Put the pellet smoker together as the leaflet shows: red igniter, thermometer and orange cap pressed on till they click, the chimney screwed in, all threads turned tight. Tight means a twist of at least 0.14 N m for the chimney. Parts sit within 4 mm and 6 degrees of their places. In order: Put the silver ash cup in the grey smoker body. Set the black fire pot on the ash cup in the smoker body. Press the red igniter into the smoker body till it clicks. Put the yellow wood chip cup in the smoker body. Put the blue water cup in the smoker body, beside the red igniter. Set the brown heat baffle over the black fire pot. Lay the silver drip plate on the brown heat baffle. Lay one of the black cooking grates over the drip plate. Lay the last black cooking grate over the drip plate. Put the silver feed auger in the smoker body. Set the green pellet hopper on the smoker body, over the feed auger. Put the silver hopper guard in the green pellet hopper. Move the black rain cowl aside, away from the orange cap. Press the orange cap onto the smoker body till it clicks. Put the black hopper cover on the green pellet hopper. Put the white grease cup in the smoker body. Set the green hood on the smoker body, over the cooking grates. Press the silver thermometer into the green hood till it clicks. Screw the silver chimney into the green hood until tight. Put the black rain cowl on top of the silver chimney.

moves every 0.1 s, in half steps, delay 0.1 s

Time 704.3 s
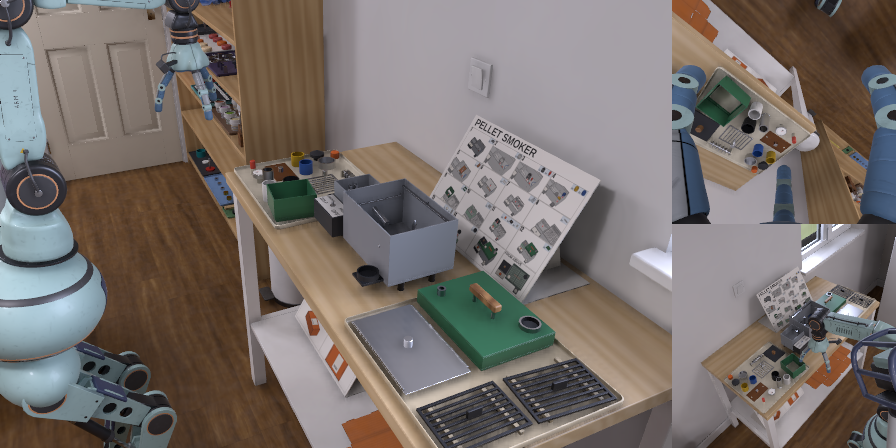C530 R416614597499600499441500581142t500418647i571541647m429541647e342545551

hold
R500502500
Re500492500
Re502482500
Re502474502
Re504470502
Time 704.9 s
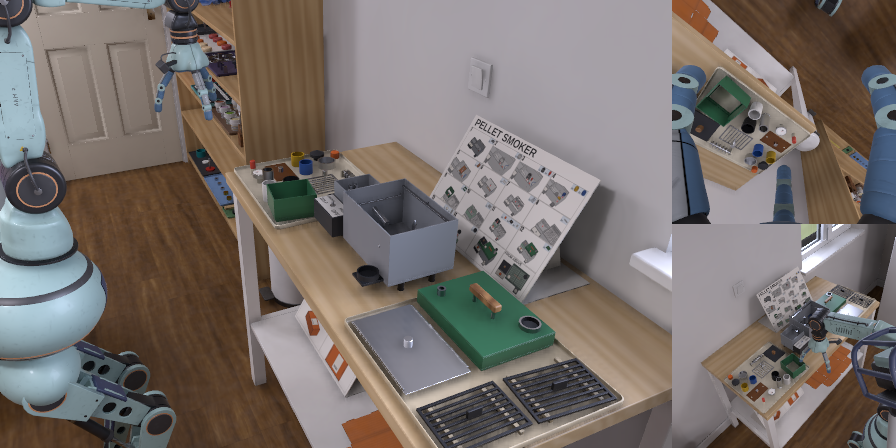C530 R416614597500600499441500581142t500418647i571541647m429541647e342542551

R500504500e504464502
Re506458504
Re508456504
Re508454504
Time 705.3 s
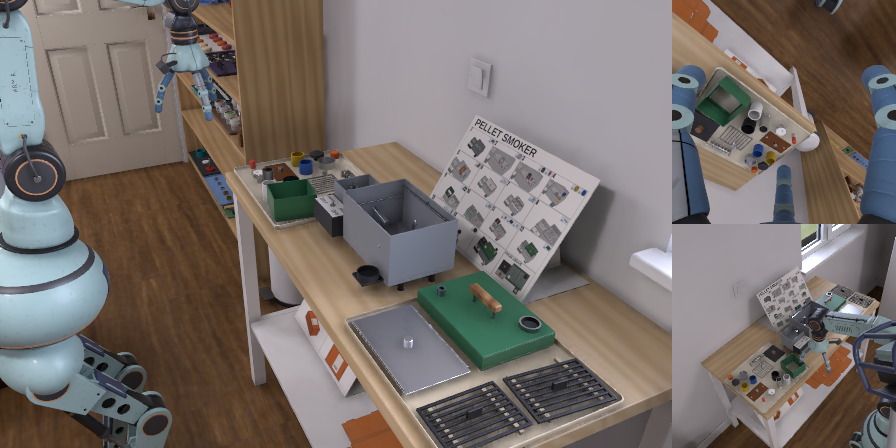C530 R416615597499600499441500581142t500418647i571541647m429541647e343536551

R500500500e510456506
Re510460506
R500500500e508468504
Re508474504
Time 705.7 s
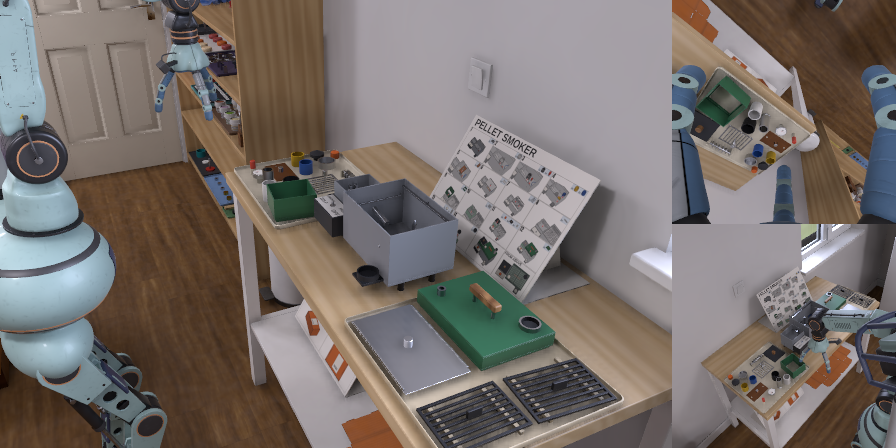C530 R416614597499600499441500581142t500418647i571541647m429541647e345527552

R500500500
R500496500e502490502
hold
hold
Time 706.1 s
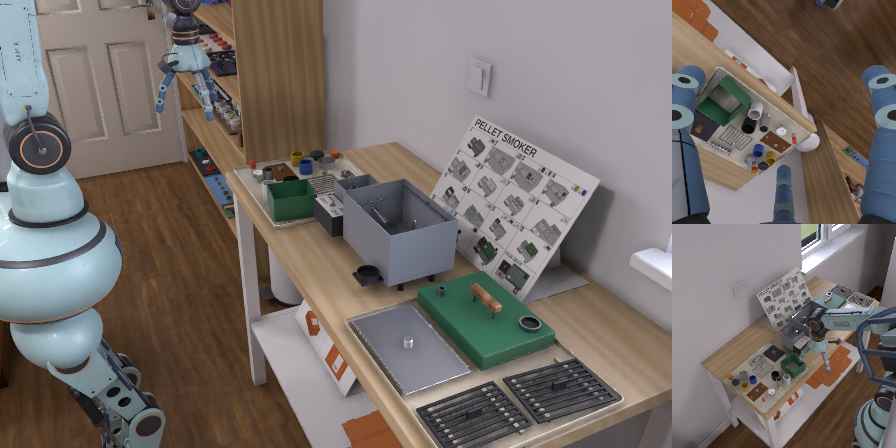C530 R416615597499600499441500581142t500418647i571541647m429541647e346523553

hold
hold
R500498500
hold
